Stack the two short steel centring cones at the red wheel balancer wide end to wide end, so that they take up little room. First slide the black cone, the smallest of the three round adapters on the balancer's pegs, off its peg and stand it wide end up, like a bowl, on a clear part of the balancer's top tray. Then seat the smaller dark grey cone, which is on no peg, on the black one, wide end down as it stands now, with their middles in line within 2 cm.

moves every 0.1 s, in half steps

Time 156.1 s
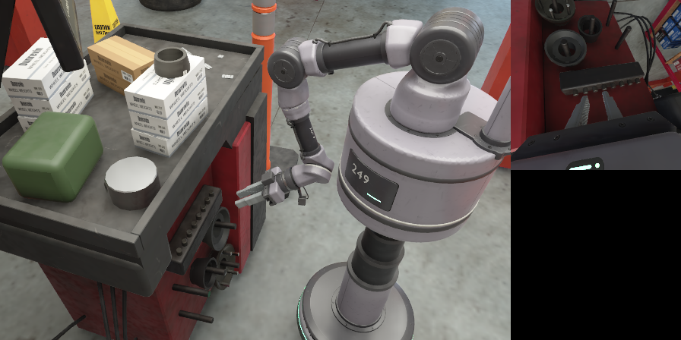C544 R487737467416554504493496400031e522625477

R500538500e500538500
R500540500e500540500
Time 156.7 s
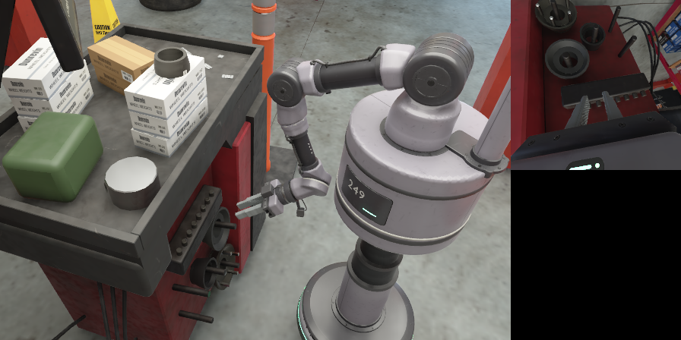C544 R487750467416554504493496400031e522637477

R500536500e500536500
R500536500e500536500
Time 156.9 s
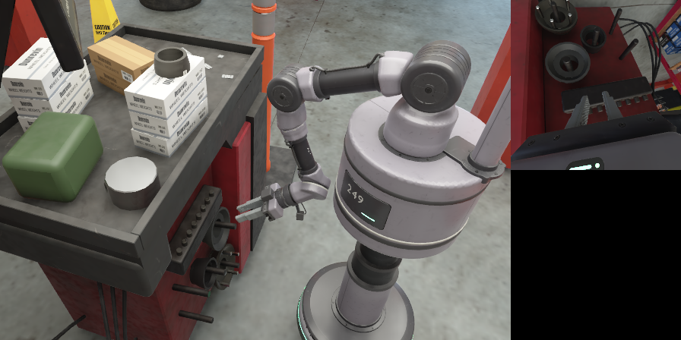C544 R487754467416554504493496400031e522641477

R500536500e500538500
R500538500e500538500
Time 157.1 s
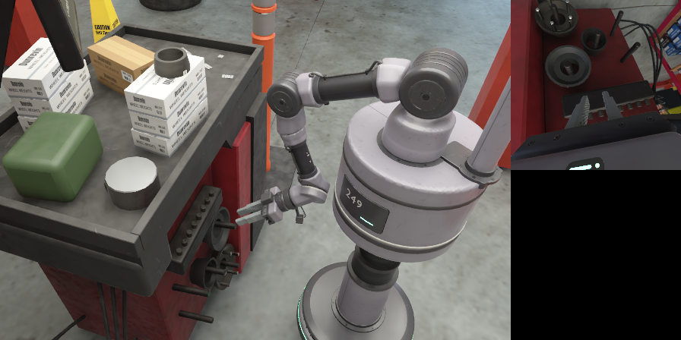C544 R487758467416554504493496400031e522646477

R500538500e500538500
R500538500e500538500
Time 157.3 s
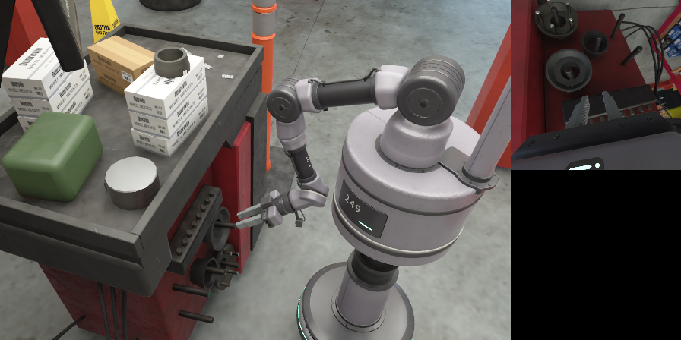C544 R487762467416554504493496400031e522650477

R500538500e500538500
R500534500e500536502
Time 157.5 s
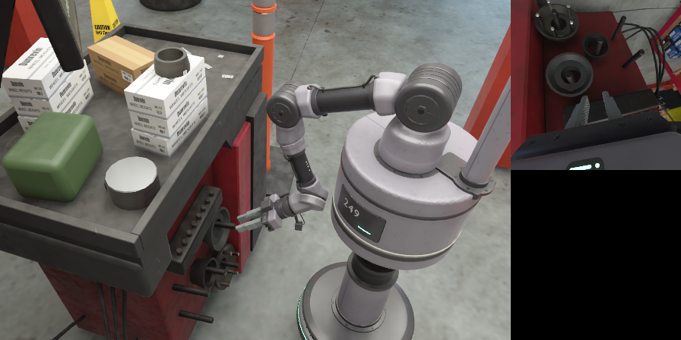C544 R487766467416554504493496400031e522654477

R500538500e500538500
R500536500e500538500
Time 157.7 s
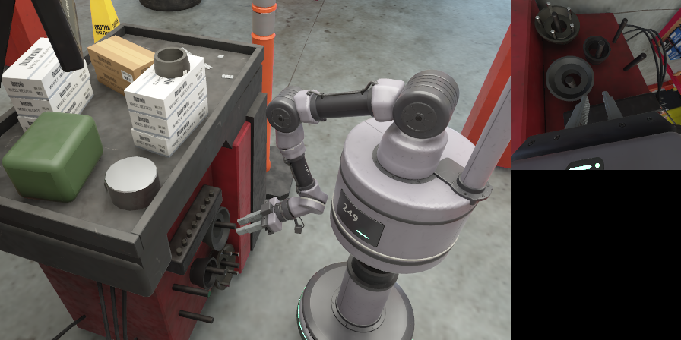C544 R487770467416554504493496400031e522658477

R500538500e500538500
R500540500e500540500
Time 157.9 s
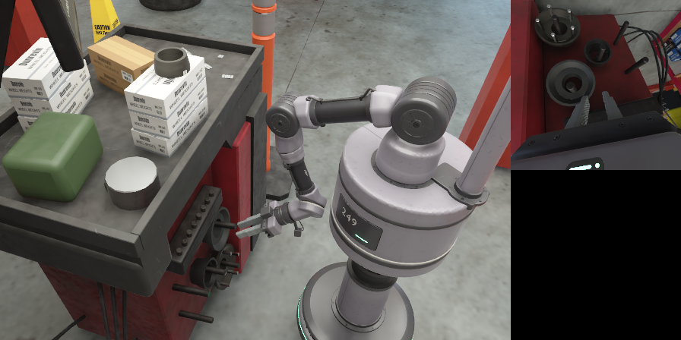C544 R487775467416554504493496400031e522662477

R500538500e500540500
R500538500e500540500
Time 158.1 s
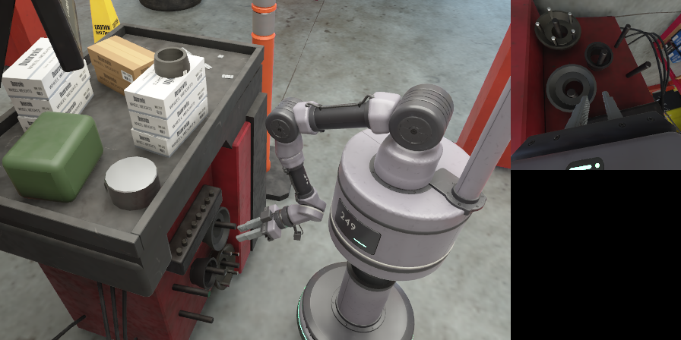C544 R487779467416554504493496400031e522667477

R500538500e500538500
R500540500e500540500
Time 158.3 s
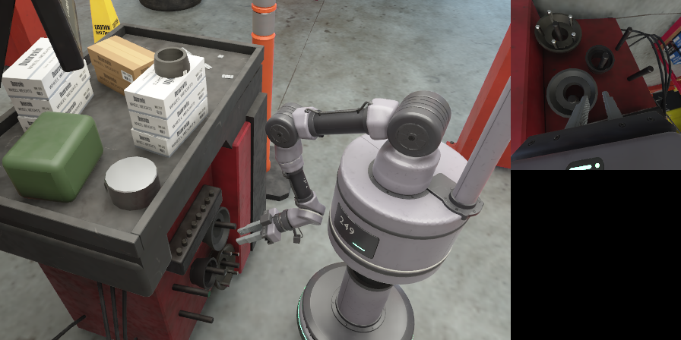C544 R487783467416554504493496400031e522671477

R500540500e500540500
R500540500e500540500
